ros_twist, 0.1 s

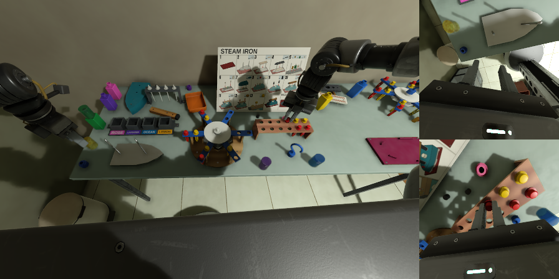R 551 -396 911, 0 1 -100, -54 -84 -1, 15. L 409 399 1033, 0 0 -100, -48 -87 0, 44. Base. Camera 120 -5 1445, 54 -4 -84, -7 -100 0

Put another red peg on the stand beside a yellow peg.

right_twist: {linear: {x: -0.003, y: 0.005, z: 0.167}, angular: {x: 0.00, y: 0.00, z: 0.00}}
right_gripper: {position: 0.009}
left_twist: {linear: {x: 0.000, y: 0.000, z: 0.000}, angular: {x: 0.00, y: 0.00, z: 0.00}}
left_gripper: {position: 0.044}
cmd_vel: {linear: {x: 0.000, y: 0.000}, angular: {z: 0.00}}
